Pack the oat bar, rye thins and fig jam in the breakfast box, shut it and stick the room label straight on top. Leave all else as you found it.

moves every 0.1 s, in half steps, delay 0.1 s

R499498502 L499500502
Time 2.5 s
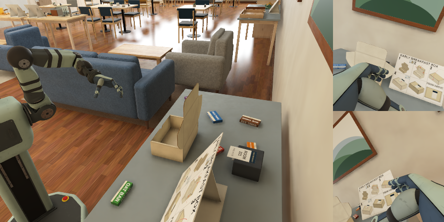C532 R379631347565505576575483437081t513490603i518589604m503590605r489590602e267616350 L436609468518544412402500481081t513510603i518411604m503411605r489410602e354569476

hold
Ri501500500r500491501
Rm501500500r500464495
Ri502500500m502500500r502447473
Rr502457456
Rr502481464
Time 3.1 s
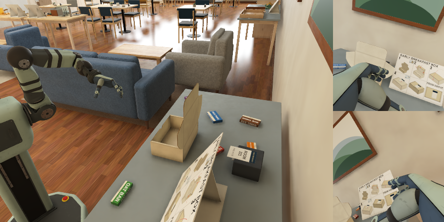C532 R379631347565505576575483437081t513490603i519589604m504590605r489553596e267616350 L436609468517544412402500481081t513510603i518411604m503411605r489410602e354569476

Rr501496482
Rr500499494
Rr500500495
hold
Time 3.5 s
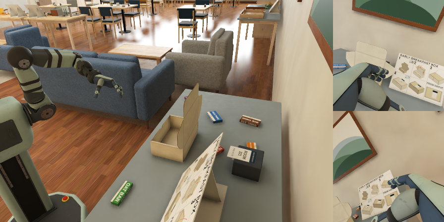C532 R379631347565506576575483437081t513489603i520589604m505590605r492533559e267616350 L436609468517544412402500481081t513510603i518411604m503411605r489410602e354569476

Rr500501498 Li501500500r500509501
Lm501500500r500536496
Li502500500m502500500r502554473
Lr502543457
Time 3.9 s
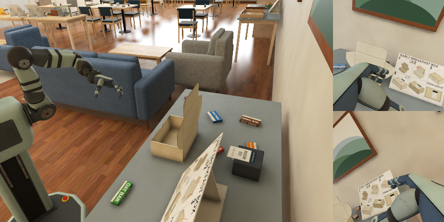C532 R379631347565506576575483437081t513489603i520589604m505590605r491534556e267616350 L436609468517544412402500481081t513510603i519411604m504411605r489435601e354569476

Lr502520462
hold
hold
Lr500499496
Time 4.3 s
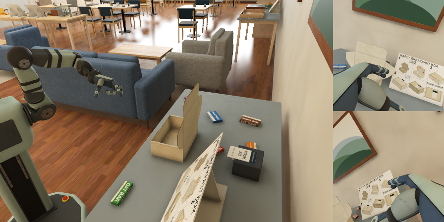C532 R379631347565506576575483437081t513489603i520589604m505590605r491534556e267616350 L436609468518544412402500481081t513511603i520411604m505411605r491467560e354569476

B500502500
B500506499
B500513497
B500519495
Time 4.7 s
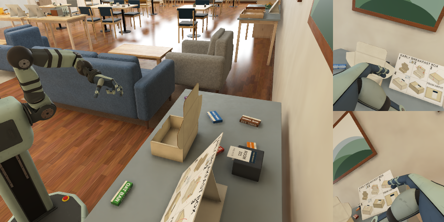C532 R380631347565505576575483436081t513489603i520589604m505590605r491534556e268616350 L436608468517544412402501481081t513511603i520411604m505411605r491466556e355569477

B500526494
B501532494
B501537492
B501542491
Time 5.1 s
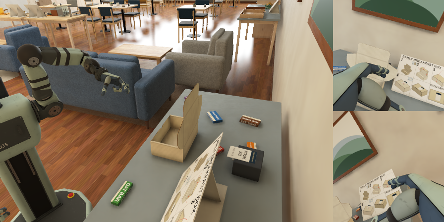C532 R386631355566505574574483435081t513489603i520589604m505590605r491534556e275616362 L445609475516544412402500483081t513511603i520411604m505411605r491466556e366569486

B501548490
L499498504 B501553489
B501557487
B501560487
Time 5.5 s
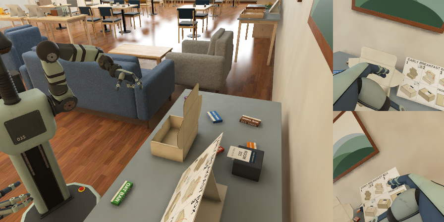C532 R395631366569505573572483433081t513489603i520589604m505590605r491534556e284616374 L458608483513544411401501485081t513511603i520411604m505411605r491466556e377569496

B501565486
B501567485
B502569485
B502571485
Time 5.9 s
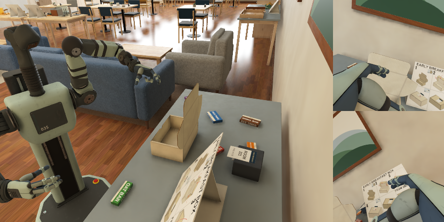C532 R412631384572506569569483430081t513489603i520589604m505590605r491534556e303616399 L481608498509544411400500490081t513511603i520411604m505411605r491466556e403569516

B502573484
B501573484
R499498504 B501573484
B502572485
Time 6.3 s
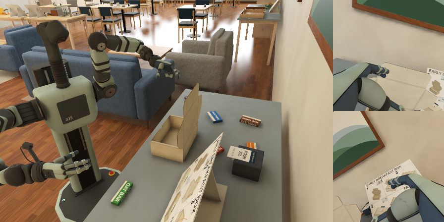C532 R428631398575506566566483427081t513489603i520589604m505590605r491534556e318616416 L501609510505544410400500494081t513511603i520411604m505411605r491466556e421569530

B502571485
B502571485
B501569485
B501565486
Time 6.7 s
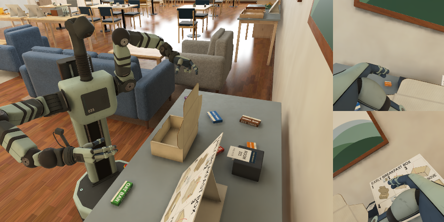C532 R447631414578505563562483424081t513489603i520589604m505590605r491534556e337616437 L525608523501544410400500499081t513511603i520411604m505411605r491466556e446569546

B501561486
B501558487
B501553489
B501550490
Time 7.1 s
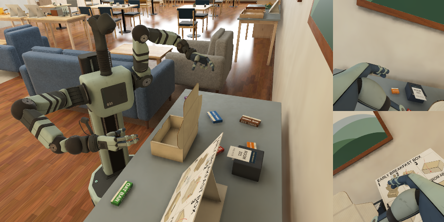C532 R463631428580506559559483421081t513489603i520589604m505590605r491534556e354616455 L546609533497544410400500503081t513511603i520411604m505411605r491466556e468569559

B501545490
B501539491
B501533493
B500527494
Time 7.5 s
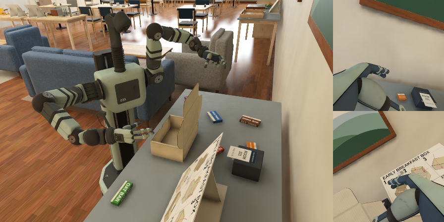C532 R477631438582506557557483419081t513489603i520589604m505590605r491534556e370616470 L563609540494544410400500506081t513511603i520411604m505411605r491466556e487569569

B500521495
B500514497
B500508499
hold
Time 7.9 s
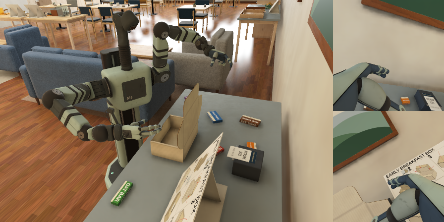C532 R483631442583506556556483419081t513489603i520589604m505590605r491534556e375616474 L570609543493544410400500508081t513511603i520411604m505411605r491466556e493569572

hold
R492504497492502504500t500501500i500496501m500499500
R487512494483504511500t500504501i500493501m500496500
R481520490472506517500t500507501i500493501m500492500
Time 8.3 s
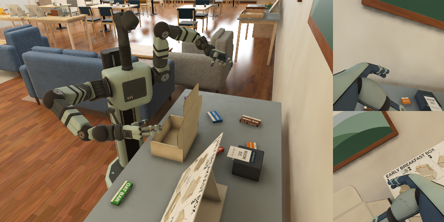C532 R481632441583510554555481419081t513490603i520586605m505589605r491534556e374615475 L569608542493544411400500508081t513511603i520411604m505411605r491466556e493569572

R474528485460510524500t500508501i500495500m500490500
R468536479454512530500t500507500i500496500m500495500
R464540479452512533500t500505500i500496500m500495500
R464540479454512537500t500504500i500498500m500498500
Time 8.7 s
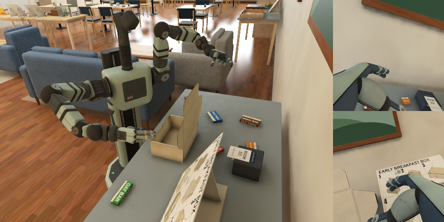C532 R476639437583535544554470422069t513498605i520579605m505580605r491534556e372610477 L569609543493544410400500508081t513511603i520411604m505411605r491466556e493569572

R466542480455514540500t500514501i500493501m500491500r500500498
R467542478456512541500t500502500i500501500m500499500r501500500
R469544477459510545500t500498500i500501500r500500501
R470544476462508547500i500502499r500500501
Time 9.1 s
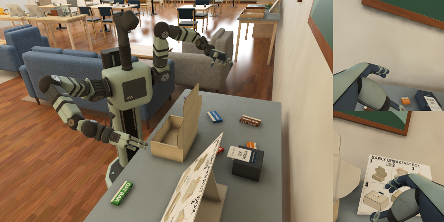C532 R467651430568572515559460430056t513507605i520576606m505575605r492534555e373598483 L569608543493544410400500508081t513511603i520411604m505411605r491466556e493569572

R470542473462506547500m500501500
R470542473464502548500
R473544472467500550500
R475544472469496551500
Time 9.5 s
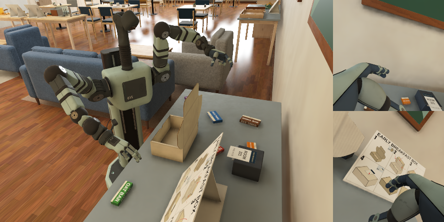C532 R460660424542590494569463437062t513502605i520576605m505577605r492534556e380592486 L569609543493544410400500508081t513511603i520411604m505411605r491466556e493569572

R475544472469494551500
R476542475469492551500
R479540477467490550500
R484540480469488547500
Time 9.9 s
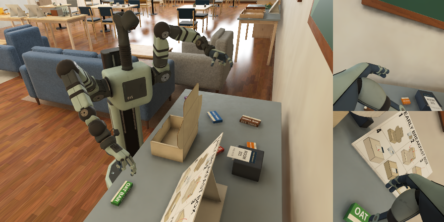C532 R453671416502595469584481449062t513502605i520577605m505577605r492534556e398587488 L570609543493544411400500508081t513511603i520411604m505411605r491466556e493569572

R487538484474488543500
R492530490480490534500
R496520495486492522500
R498508499492496509500
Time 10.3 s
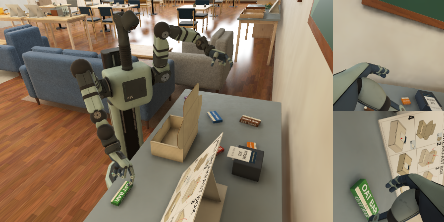C532 R450678412481586454591497458062t513502605i520577605m505577605r492534556e408588488 L570609543493544411400500508081t513511603i520411604m505411605r491466556e493569572

hold
hold
hold
R499498502
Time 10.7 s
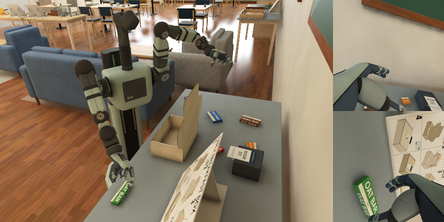C532 R450679412478584450592500460062t513502605i520577605m505577605r492534556e410588488 L570609543493544410400500508081t513511603i520411604m505411605r491466556e493569572

hold
R498498503
hold
R498496503
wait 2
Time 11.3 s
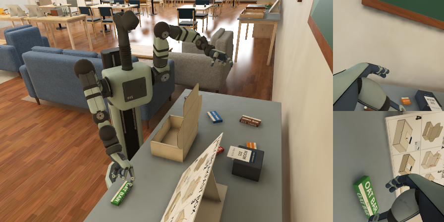C532 R450678412478584450591500460062t513502605i520577605m505577605r492534556e410588488 L570609543493544410400500508081t513511603i520411604m505411605r491466556e493569572

R499500502
R500504500
R499512497
R499522494t500502500i500496500m500497500
R498532489t500503500m500496500
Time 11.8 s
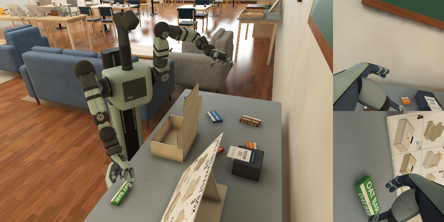C532 R450680411478584450591500460062t513502605i520576605m505577605r492534556e410589488 L570609543493544410400500508081t513511603i520411604m505411605r491466556e493569572

R496536488t500501500i500499500m500499500
R497536491t500508500i500495500m500496500r500500499
R496528495t500500499i500499500m500499500r500500499
R497518498t500501500i500498500m500498500
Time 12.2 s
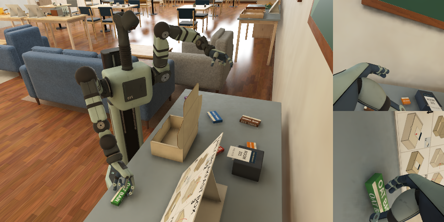C532 R449688409478584450592500460053t513507605i520571605m505573605r492534555e412594483 L570609543493544411400500508081t513511603i520411604m505411605r491466556e493569572

R496510499i500502500m500501500r500500501
Rr500500501
Ri501502501
Ri502503501
hold
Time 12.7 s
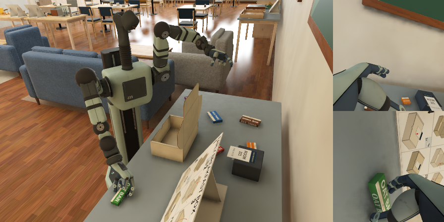C532 R450689409480584449592498460053t513506605i519571605m505573605r492534556e412596482 L570609543493544410400500508081t513511603i520411604m505411605r491466556e493569572

R496506502t500502500i501499500m500497500
R495500504m500499500
R496498507t500507500i501496500m500496500r500500498
Rt500513499i500492500m500494499
Rt501517497i500489499m500491498r500500497
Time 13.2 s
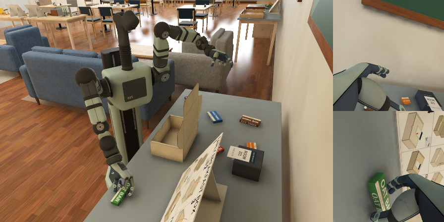C532 R449689409479584450592499460047t513511605i519570605m505570605r492534555e411595483 L570609542493544411400500508081t513511603i520411604m505411605r491466556e493569572

Rt501516497i500488498m500490498
Rt501513497i500489498m500491498r500500498
Rt500506499i500493499m500494500r500500498
Rt500507499r500500498
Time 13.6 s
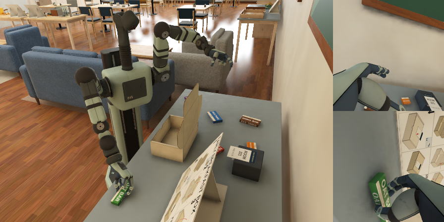C532 R449689409479584450592500460030t513520604i519562605m505562604r492534552e412595483 L570609543493544410400500508081t513511603i520411604m505411605r491466556e493569572

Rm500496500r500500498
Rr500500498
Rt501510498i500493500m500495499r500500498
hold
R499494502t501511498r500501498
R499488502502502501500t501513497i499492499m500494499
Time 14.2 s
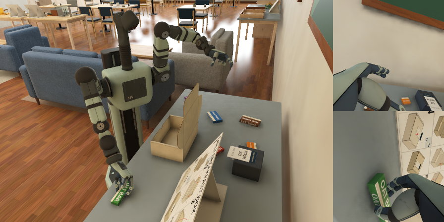C532 R449688409478584450592499460030t513519604i520561606m505562605r492534549e412595483 L570609543493544410400500508081t513511603i520411604m505411605r491466556e493569572

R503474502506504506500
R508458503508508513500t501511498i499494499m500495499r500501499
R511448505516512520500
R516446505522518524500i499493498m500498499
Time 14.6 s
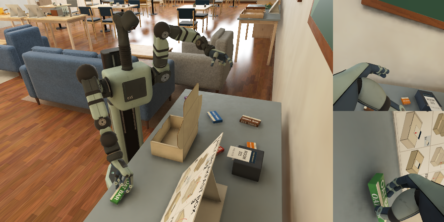C532 R449684410473585454590506457028t513520604i520561606m505560605r492535547e414592486 L569608543493544411400500508081t513511603i520411604m505411605r491466556e493569572

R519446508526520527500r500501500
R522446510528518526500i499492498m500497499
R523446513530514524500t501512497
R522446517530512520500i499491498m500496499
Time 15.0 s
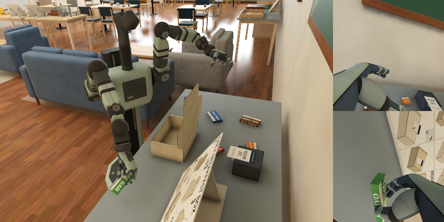C532 R453672412452584475580531449028t513520604i520562606m506560604r492536547e424591491 L570609543493544410400500508081t513511603i520411604m505411605r491466556e493569572

R520446525532508516500t502514496i499490498m500495499
R520442532534504513500
R521440548537498505500t502515496i499489498m499494499
R524440566540490498500t502516496
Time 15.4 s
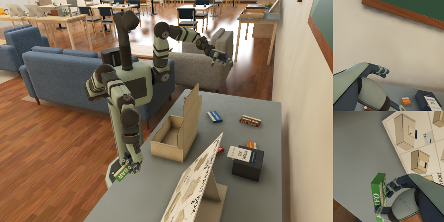C532 R459659418440580501572554456028t513520604i520562606m506560605r492536547e431597490 L570609543493544410400500508081t513511603i520411604m505411605r491466556e493569572

R524444583538480489500i499488498m500493498
R529452601535472480500
R534462611528464473500
R542472614519458467500
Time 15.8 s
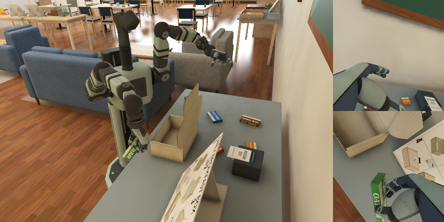C532 R465648437447584513582554484028t513520604i520561606m506560605r492536547e424588494 L570609543493544410400500508081t513511603i520411604m505411605r491466556e493569572

R549482614513456463500
R555490613508454462500
R559494611503452463500
R561498607500450464500e468492501
